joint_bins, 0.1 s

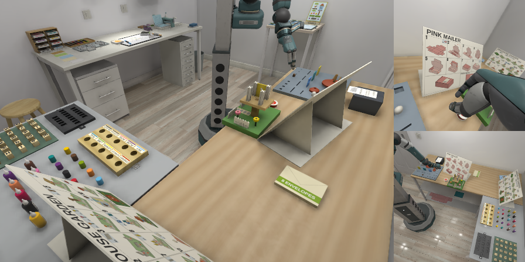R joints 72 39 117 -20 28, 266 -528 980, 32 -7 -95, -6 -100 6, 7, tips 16 31 125, 16 62 126, 6 43 74. Torso joints 748. Base. Camera -17 -1560 1357, -14 77 -62, 99 16 -2

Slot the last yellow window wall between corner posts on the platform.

120 126 134 126 123 18 128 128 128 128 128 128 128 128 128 128 128 128 128
